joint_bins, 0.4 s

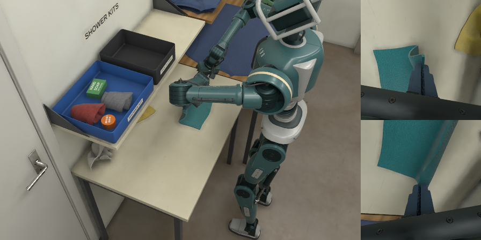R joints 75 38 -108 111 -133 65 -44, 439 -123 904, 35 5 -94, 70 65 29, 3. L joints 87 22 -123 107 -127 63 -2, 435 79 900, 35 3 -94, 91 -24 33, 3. Torso joints 504. Base. Camera -87 1227 2255, 28 -59 -76, -91 -42 -1

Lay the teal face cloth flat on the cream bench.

121 131 119 141 107 130 147 9 119 125 123 139 109 136 149 9 128 128 128 128
